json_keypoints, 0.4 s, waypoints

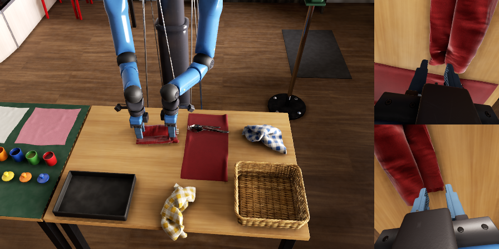R 474 -81 68, 4 0 -100, 100 0 4, 34. L 455 65 68, 4 0 -100, -100 0 -4, 34. Base. Camera 1457 268 1156, -69 -9 -72, -10 99 -3
{"right": {"points": [469.2, -82.0, 188.0, 447.1, -81.5, 66.9, 501.4, -81.5, 69.2]}, "left": {"points": [450.1, 64.9, 187.4, 428.0, 64.7, 66.4, 482.1, 64.6, 68.6]}, "base": [0.0, 0.0, 0.000]}

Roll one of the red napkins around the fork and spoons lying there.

{"right": {"points": [482.2, -80.6, 182.7, 456.9, -80.8, 62.7, 508.3, -80.7, 62.8]}, "left": {"points": [463.4, 65.8, 182.0, 437.9, 65.0, 62.0, 489.1, 65.1, 62.0]}, "base": [-0.1, -0.1, 0.000]}
